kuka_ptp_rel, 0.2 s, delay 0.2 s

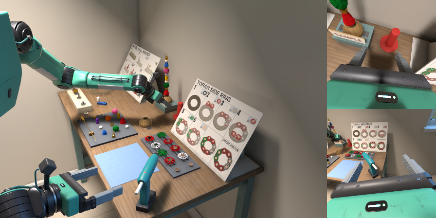R joints -10 24 -6 130 -118 43 -41, 494 -143 265, 68 71 -19, 73 -67 12, 110. L joints 0 49 -2 91 14 -57 -127, 574 653 100, 54 47 -70, 65 -76 -1, 79. Torso joints 750. Base. Camera 693 -655 742, -8 88 -46, 100 9 0

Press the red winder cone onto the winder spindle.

L: PTP_REL {A1 0.82, A2 -0.51, A3 -0.68, A4 -0.74, A5 -1.20, A6 0.83, A7 -0.10}
